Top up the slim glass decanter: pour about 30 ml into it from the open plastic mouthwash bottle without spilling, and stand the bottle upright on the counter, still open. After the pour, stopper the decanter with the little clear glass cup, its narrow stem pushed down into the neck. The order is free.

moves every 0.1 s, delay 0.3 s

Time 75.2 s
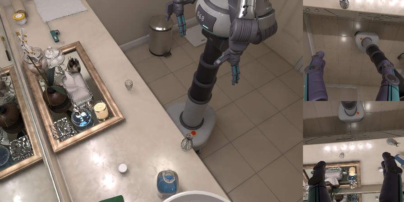C556 R523624415500600500550500413083t500450596i508549597m492549597e529573470 L564640373500600500450500587083t500550596i508451597m492451597e575570421

hold
L499500499
L496502497498502500500
L491506492496504500500
L484509487494506501500e494501488
L476513483492508502500e493501482
L468517481490510504500e491503479
L460521481488512506500e488505475
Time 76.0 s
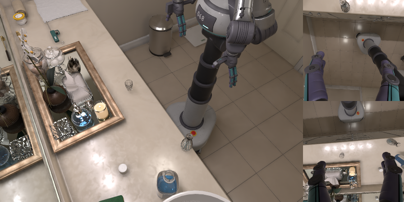C556 R522624415500600500550500413083t500450596i508549597m492549597e528573470 L562641371500600496454504589083t500550596i508451597m492451597e574570420

L451524482487512510500e486508472
L444525484488512514500e485511468
L438525488488510518500e485515466
L435522492488507522500
L435517495489502525500
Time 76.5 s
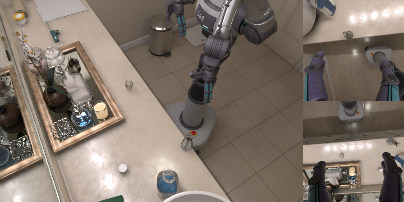C556 R522624415500600500550500413083t500450596i508549597m492549597e528573470 L540652361486596477470518594083t500550596i508451597m492451597e568573408

L439511494490496528500
L446505491491491529500
L456499485492485529500e493531466
L469495478492479528500e497532467
L484493470493473525500e500533470
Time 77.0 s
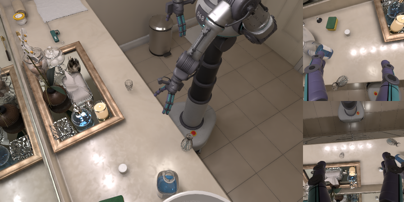C556 R522624415500600500550500413083t500450596i508549597m492549597e528573470 L506661356447575460465524590083t500550596i508451597m492451597e560584389

L499493465493470521500e502532474
L511495462493468517500e504531477
L521497463494468513500e505529480
L528500466495469510500e506525484
L531501471495472507500e506522487
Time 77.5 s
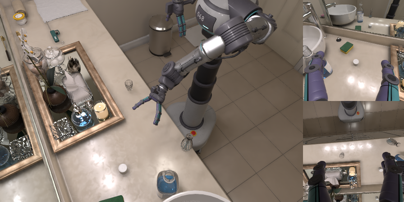C556 R522624415500600500550500413083t500450596i508549597m492549597e528574470 L496658341447541426422510562083t500550596i508451597m492451597e559601373

L530502476496475504500e506518490
L526501482497480502500e506514492
L519501489498486501500e504509495
L511501494499492500500e501505498
L505500498e500502499
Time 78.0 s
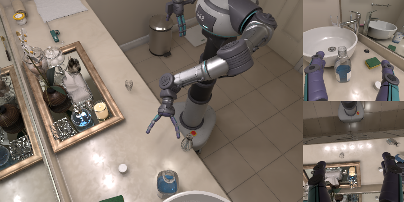C556 R522624415500600500550500413083t500450596i508549597m492549597e528574470 L511659325487529405401500514083t500550596i508451597m492451597e562613364

hold
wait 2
R500501500 L499501501
R500505500e500506500 L500505500e500506500
R501511501e500513501 L500512500e500512500
R501517501e500519501 L500518500e500518500
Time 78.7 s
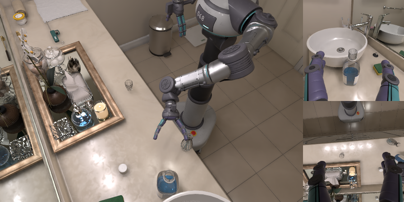C556 R522624415500600500550500413083t500450596i508549597m492549597e528573470 L516659322497528404400500504083t500550596i508451597m492451597e563616363

R500522500e500521500 L500522500e499522500
R500526500e500522499 L500525500e499524500
R500525500e500522499 L500524500e499524500
R500522500e500521500 L500522501e500522500
R500520500e500520500 L501520501e500521500
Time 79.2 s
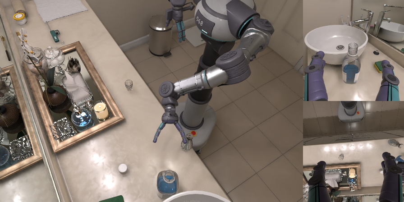C556 R522632415500600500550500413083t500450596i508549597m492549597e528580470 L516667322496528404400500504083t500550596i508451597m492451597e563623363

R500520501e500520500 L501520500e500520500
R501519501e500521501 L500519500e500520500
R501521500e500522500 L500521500e499522500
R500521500e500522500 L500521500e500522500
R500522500e500522500 L500522500e500522500
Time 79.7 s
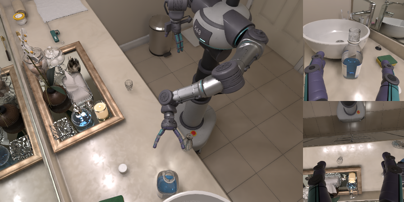C556 R522644415500600500550500413083t500450596i508549597m492549597e528592470 L516679322496528404400500504083t500550596i508451597m492451597e563635363

R500521500e500522500 L500521500e500522500
R500522500e500522500 L500522501e500522500
R500521500e500521500 L500520500e500521500
R500519500e500520500 L500519500e500520500
R500516501e501519501 L501516500e501518500
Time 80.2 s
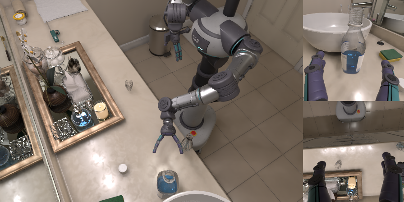C556 R522656415500600500550500413083t500450596i508549597m492549597e528604470 L516691322496528404400500504083t500550596i508451597m492451597e563647363

R501511501e501517501 L501512500e502514500
R501505500
R500501500
hold
hold
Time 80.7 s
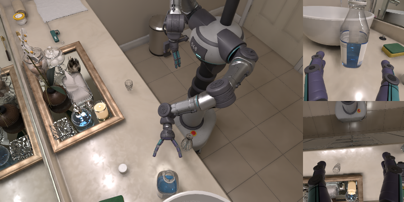C556 R523665415500600500550500413083t500450596i508549597m492549597e529614470 L516700322496528404400500504083t500550596i508451597m492451597e563657363

hold
L500506491
L499511481500499500500
L499514473
L499514470
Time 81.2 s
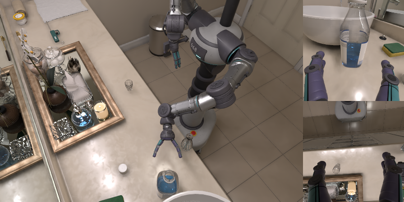C556 R522665415500600500550500413083t500450596i508549597m492549597e528615470 L516700322496528404400500504083t500550596i508451597m492451597e563657363

L499513470
L499510473
L499506477
L499504481
L499503486
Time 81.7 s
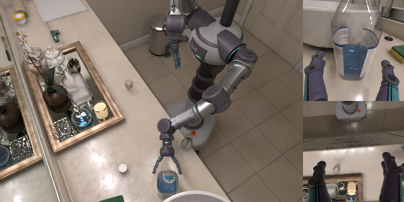C556 R522666415500600500550500413083t500450596i508549597m492549597e528615470 L515708307497528404400500503083t500550596i508451597m492451597e562666363

L500502489
hold
hold
hold
hold
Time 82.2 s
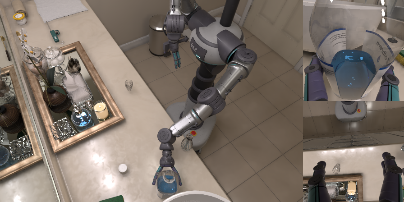C556 R522666415500600500550500413083t500450596i508549597m492549597e528615470 L515709299497528404400500503083t500550596i508451597m492451597e559674366

Lt500496500i500504500m500504500
Lt500495500i500505500m500505500
Lt500495500i500505500m500505500
Lt500496500i500504500m500504500
Lt500496500i500504500m500504500
Li500504500m500504500
Lt500497500i500504500m500504500
Lt500501500i500501500m500501500
L500500500t500491502i500507501m500507501
Lt500481502i500514502m500514502
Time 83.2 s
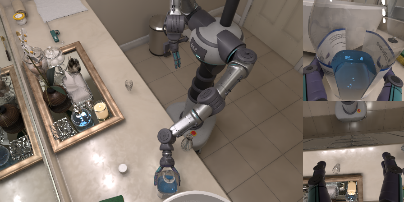C556 R522666415500600500550500413083t500450596i508549597m492549597e528615470 L515709299497528404400500503073t500543596i508459597m492459597e559674366

Lt500474500i500520501m500520501
Li500520501
L500496502t500476499i500521500m500520500
L498489507m500520500
L497484513501499502500
L497483519504500503500
L499485525507500505500
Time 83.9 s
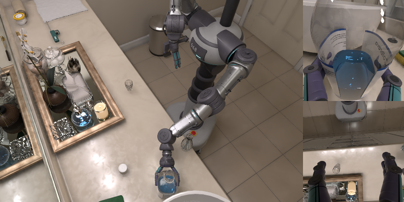C556 R522666415500600500550500413083t500450596i508549597m492549597e528615470 L515709299497528404400500503065t500539597i508462597m492462597e559673366

L500487532510500508500
L501490536512500510500
L502493537513501510500
L502495537514501510500
L502495537514500511500
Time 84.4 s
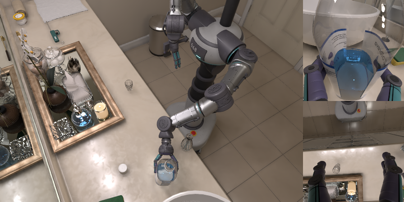C556 R522666415500600500550500413083t500450596i508549597m492549597e528615470 L514702310495537407400492502063t500538597i508463597m492463598e564660362

L503496536514500511500
L503497535515500511500
L502497533515501510500
L502498531514501510500
L502499529514500511500
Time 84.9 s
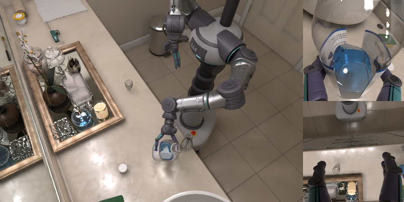C556 R522666415500600500550500413083t500450596i508549597m492549597e528615470 L515700330485557419404473499063t500537597i508463597m492463598e571652359

L503501528514500511500
L502501527514500511500
L502500526515501511500
L502500526515501511500
L503501526514500511500
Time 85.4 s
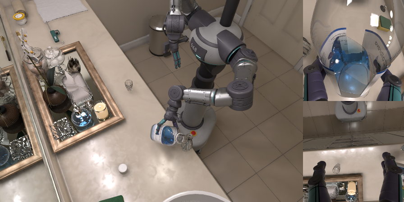C556 R522666415500600500550500413083t500450596i508549597m492549597e528615470 L515700346471572436411456490063t500537597i508463597m492463598e577651357

L503501525513500510500e510509495
L502501523512500509500e508509496
L501500520511501508500e507505497
L501500517510501507500
L502500514508500506500
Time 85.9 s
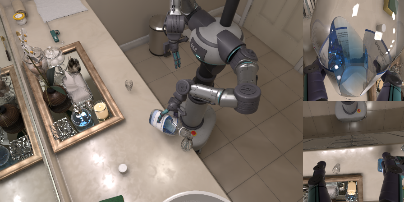C556 R522666415500600500550500413083t500450596i508549597m492549597e528615470 L516701361456579456421443477063t500537597i508463597m492463598e583653354

L502500511506500505500
L501500508504500503500
hold
hold
hold
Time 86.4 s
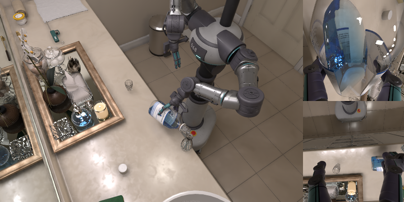C556 R522666415500600500550500413083t500450596i508549597m492549597e528615470 L517702369446579470428438467063t500537597i508463597m492463598e586656353

L500498500
L500498500501500501500
L500497500
L501497501502500502500
L500496501502500502500
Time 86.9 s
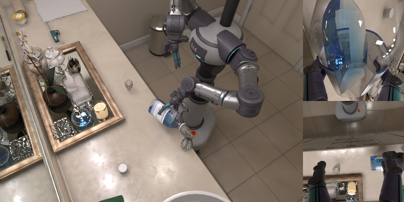C556 R522666415500600500550500413083t500450596i508549597m492549597e528615470 L517702370445579471429438466063t500537597i508463597m492463598e586656353

L500496500502500502500
L500496500503500503500
L501496500503499503500
L501496500503499503500
L501495500503500502500t500475497i500520499m500520499
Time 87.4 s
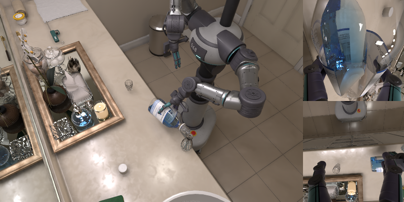C556 R522666415500600500550500413083t500450596i508549597m492549597e528615470 L516700370443578473431437464063t500537597i508463597m492463598e587656353

L501496500503500502500
L500496500502500502500
L500496501502499502500
L501495501
L501496500501500501500
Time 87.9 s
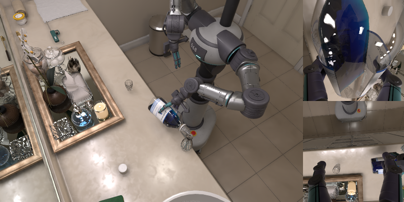C556 R522666415500600500550500413083t500450596i508549597m492549597e528615470 L517699370440576477434436460062t500537597i508463597m492463598e590656352

L500496500502500501500
hold
L501497500501500501500
L501497500
L501497501501500501500
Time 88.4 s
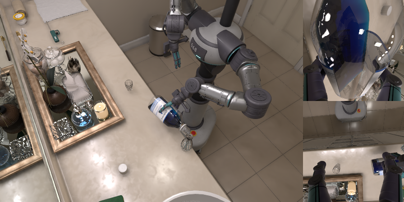C556 R522666415500600500550500413083t500450596i508549597m492549597e528615470 L517697370438576479436436458062t500536597i508462597m492463597e591656352

L500497501
L500497500501499501500
hold
L501498500
L501498500500500501500
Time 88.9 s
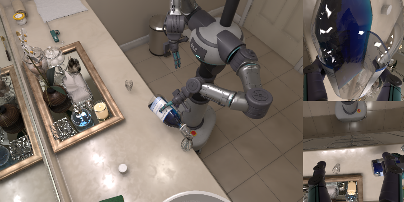C556 R522666415500600500550500413083t500450596i508549597m492549597e528615470 L517696370437575481437436457062t500536597i508462597m492463597e592656352

L501498500501500501500
L500498501
L500498501
hold
L501498500
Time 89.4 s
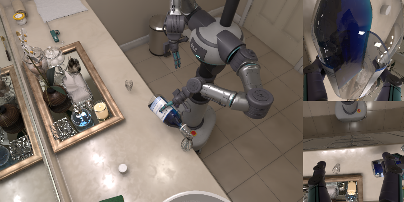C556 R522666415500600500550500413083t500450596i508549597m492549597e528615470 L517696370436574481438435455062t500536597i508462597m492463597e593656352

hold
L500498500500500501500
hold
hold
hold
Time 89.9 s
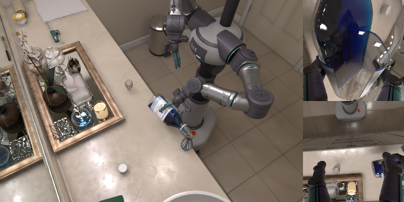C556 R522666415500600500550500413083t500450596i508549597m492549597e528615470 L517695370436575481438436455062t500536597i508462597m492463597e593656352

hold
hold
hold
hold
hold
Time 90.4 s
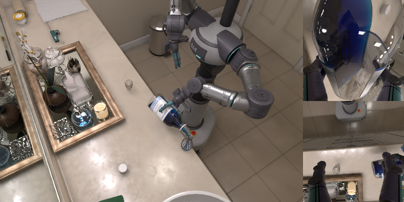C556 R522666415500600500550500413083t500450596i508549597m492549597e528615470 L517695370435574481439435455062t500536597i508462597m492463597e593656352

hold
hold
hold
hold
hold
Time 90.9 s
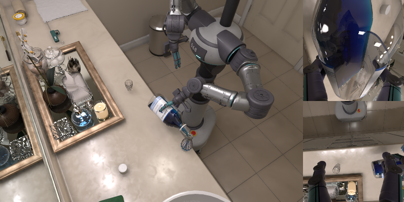C556 R522666415500600500550500413083t500450596i508549597m492549597e528615470 L517695370435574481439435455062t500536597i508462597m492463597e593656352

hold
hold
hold
hold
hold
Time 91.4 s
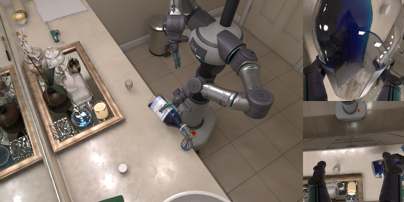C556 R522666415500600500550500413083t500450596i508549597m492549597e528615470 L517695370435574481439435455062t500536597i508462597m492463597e593656352

hold
hold
hold
hold
hold
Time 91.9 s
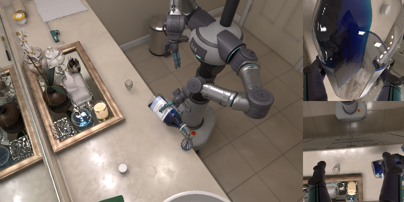C556 R522666415500600500550500413083t500450596i508549597m492549597e528615470 L517695370435574481439435455062t500536597i508462597m492463597e593656352

hold
hold
hold
hold
hold
